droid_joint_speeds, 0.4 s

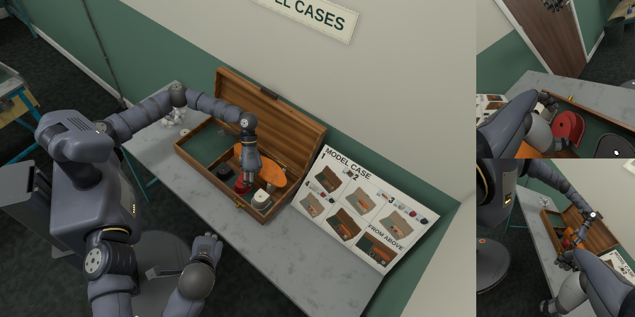R joints 121 91 -85 128 130 -84 -23, 310 -280 271, 0 0 -100, 34 94 0, 76, tips 15 1 125, 21 92 126, 4 93 126, -12 93 122, -27 92 108. L joints 89 30 -88 79 122 -69 -49, 539 44 117, -13 -3 -99, 6 100 -3, 58, tips 15 -11 124, 24 -83 125, 6 -83 125, -10 -40 66, -22 -39 59. Torso joints 604. Base. Camera 321 -561 1122, 18 56 -81, 95 -30 0

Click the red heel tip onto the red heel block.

[-0.01, 0.01, -0.01, 0.01, -0.01, 0.01, -0.01, 0.21, 0.000, 0.000, 0.000, 0.000, 0.000, 0.000, 0.000, 0.000, 0.000, 0.000, 0.000, 0.000, 0.000, 0.000, 0.000, 0.10, 0.16, -0.17, 0.28, -0.18, 0.42, 0.75, 0.40, 0.000, 0.000, 0.000, 0.000, 0.000, 0.000, 0.000, 0.000, 0.000, 0.000, 0.000, 0.000, 0.000, 0.000, 0.000, 0.004, 0.000, 0.000, 0.000]
